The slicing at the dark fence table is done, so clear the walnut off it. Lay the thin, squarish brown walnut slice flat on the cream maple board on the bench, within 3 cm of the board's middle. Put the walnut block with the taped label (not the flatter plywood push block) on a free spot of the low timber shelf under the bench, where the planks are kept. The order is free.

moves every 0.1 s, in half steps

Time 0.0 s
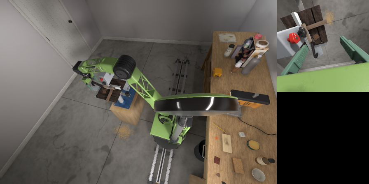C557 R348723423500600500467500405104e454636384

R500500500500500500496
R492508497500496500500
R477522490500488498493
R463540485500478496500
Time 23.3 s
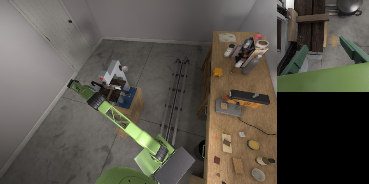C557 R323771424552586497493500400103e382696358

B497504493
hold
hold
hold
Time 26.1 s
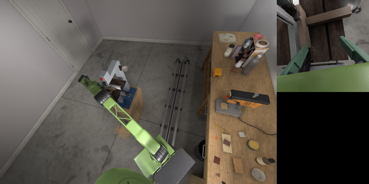C557 R337785444555583487476500403103e385710375

R505500479
R499498491
R492498503
R493500515500494500500
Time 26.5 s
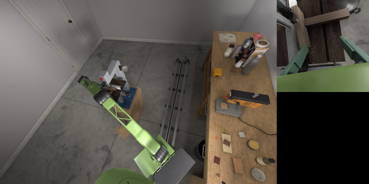C557 R337785442554583487476500403103e385708373

R499500520500488500500
R503498522500486503500
R503502525500486503500
R503502522501488502500
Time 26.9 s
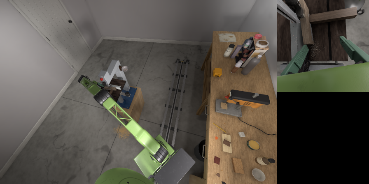C557 R337785446554583491485500401103e385710374

R503502518501490502500
R503498510500492500500
hold
hold
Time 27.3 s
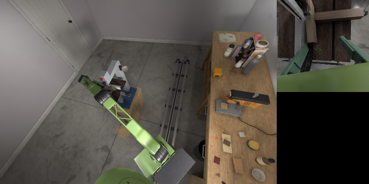C557 R337785449555584495491500400103e385710375

hold
R507506500500502500500
R513514498500504500500
R519516499501502502500
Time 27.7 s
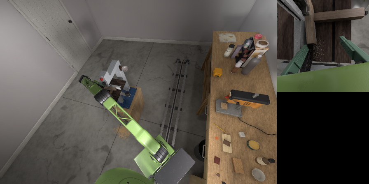C557 R339786449555584494489500401103e386709375

R518516497501498502492
R516514498500494500500
R513514501499490498487
R514514502500490500500
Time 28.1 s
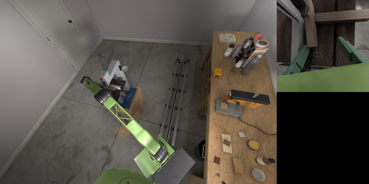C557 R342790449555584496493500400089e388706374

R514512502500490500495
R511510502500490500500
R508510501500492500487
R507506500
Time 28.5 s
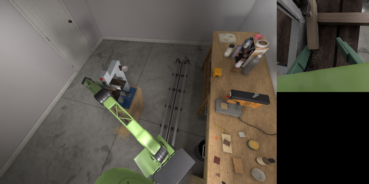C557 R345792449555584500500500400077e389703373

R506506501500498500481
R503506500
R503504500500500500481
R503504500
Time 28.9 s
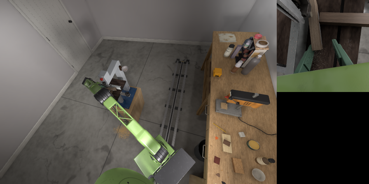C557 R346793449555584501501500400056e390702373

R503506500500500500481
R504504499
R503504500
R502502499
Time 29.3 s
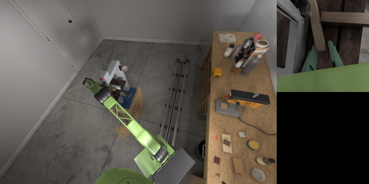C557 R346794449555584501501500400032e390702373

R500502500500500500468
hold
hold
hold
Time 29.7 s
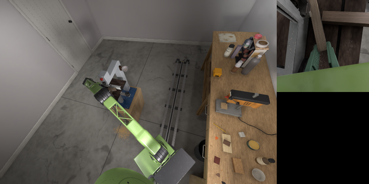C557 R346794449555584501501500400022e390702373

hold
hold
hold
hold
R483492497499496506500
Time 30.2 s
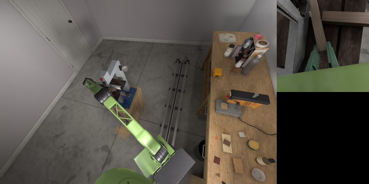C557 R346794449555584501501500400021e390702373

R465486496499492508500
R455484488500486510500
R454486484500482510500
R457484474498476511500
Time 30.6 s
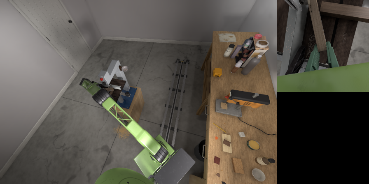C557 R337791446548588506513500401021e388700369

R464484469498470511500
R468486462499468508500
R468486454499466508500
R465486447497466510500
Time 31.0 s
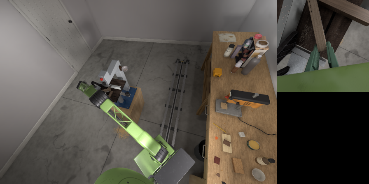C557 R329788438539591515537500407021e388691361

R464480435496466508500
R465468427496466505500
R472456422498468504500
R491436425498474504500
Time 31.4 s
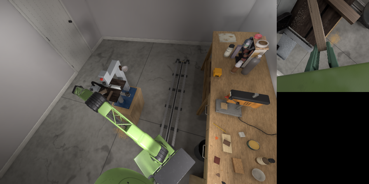C557 R323782424531593521556500417021e390680348

R513428432498482501500
R547436445
R574448455500502497500
R591458465502508496500
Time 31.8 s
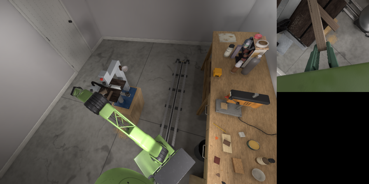C557 R334768411529593523561500421021e401664337

R596462469503510493500
R598466469503510493500
R600466471503512493500
R600464471503512493500
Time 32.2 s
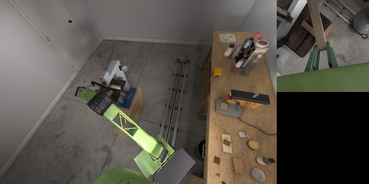C557 R355761404535591523555500417021e415652330

R598464469503512493500
R600464468504512495500
R598466469504512495500
R589468473503510493500
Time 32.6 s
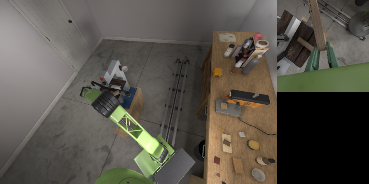C557 R374754398538590522549501413021e429641322

R574472477501508494500
R556480482501506494500
R539486489502506496500
R519494496
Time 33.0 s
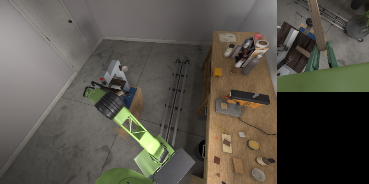C557 R387750394542588521545500411021e438636318

hold
hold
hold
hold
B502497496
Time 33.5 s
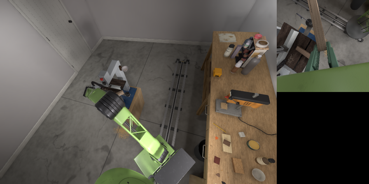C557 R387750394542588521545500410021e438636318

B505492488
R501500502 B508486478
B512481469
B516476461
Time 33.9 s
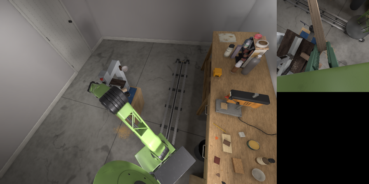C557 R397749406544588519539500408021e444636327

B520471453
B525466446
B530462439
B536460433
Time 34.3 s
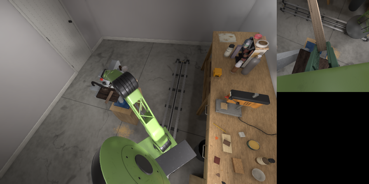C557 R427750438546588512524500403021e460636353

B541458428
B545457425
B550457421
B555459418
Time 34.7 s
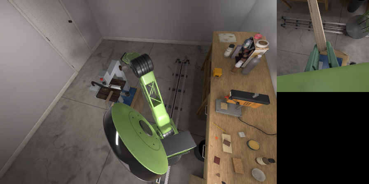C557 R472750479547588501502500400021e486636388

B559462417
B561465417
B563469418
B563474420
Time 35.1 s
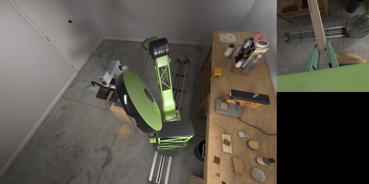C557 R520750511546588491480500402021e517636423

B561478422
B558483426
B555488431
B551492436
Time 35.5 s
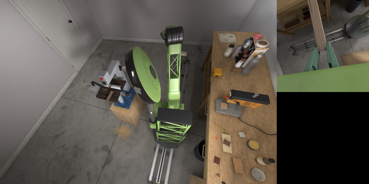C557 R575750537543588479456500410021e546636449

B545495442
B539498449
B532500457
B526500465
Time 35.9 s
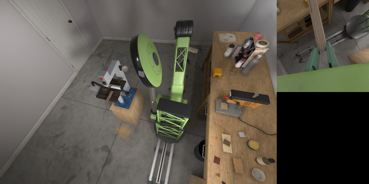C557 R608750546539588473443500418021e565636464

B519500474
B513501482
B506501491
hold
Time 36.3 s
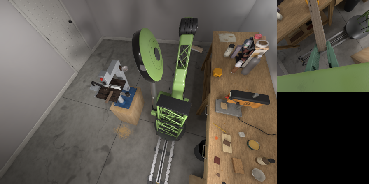C557 R620750547537588471438500421021e572636469

hold
hold
hold
hold
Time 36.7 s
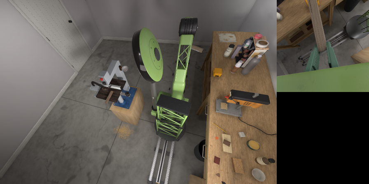C557 R619750547537588471438500421021e572636468

R509518505
R521538513
R532560521498502498500
R538574522
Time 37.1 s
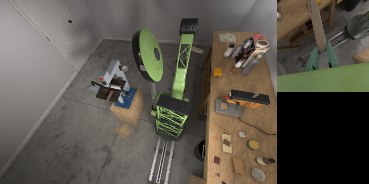C557 R623757549537588470438500422021e575639474

R543586527500502498500
R548590528500502498500
R550592528
R550592528499502496500
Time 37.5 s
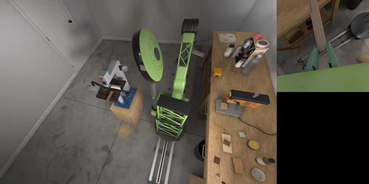C557 R635779556538587469437500423021e583649489

R548592528499502496500
R548594530
R548592528498502498500
R550592528
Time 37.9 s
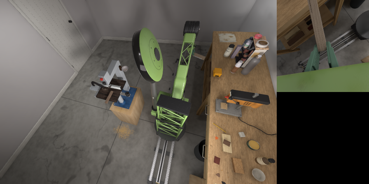C557 R645799562539586467435499424021e592662503

R550592528500502498500
R548592528499502496500
R548592528
R548594528
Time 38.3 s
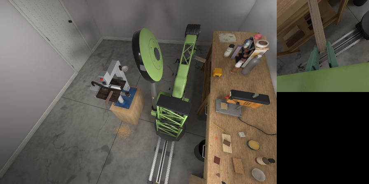C557 R655819568539585465434500425021e601677516

R550592528500502498500
R548592530
R548592528497502496500
R549590526
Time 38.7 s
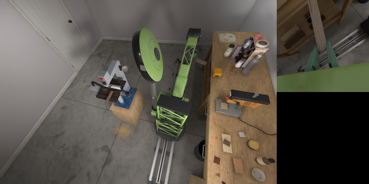C557 R666839574540584464433500426021e610695527

R550592528
R548592528500502498500
R548592528
R550594528499500496500
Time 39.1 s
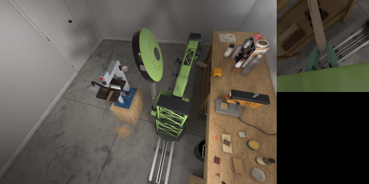C557 R676859581540584463432500426021e619714536

R551592526
R551592524500498498500
R554590519500496498500
R557592514500494498500
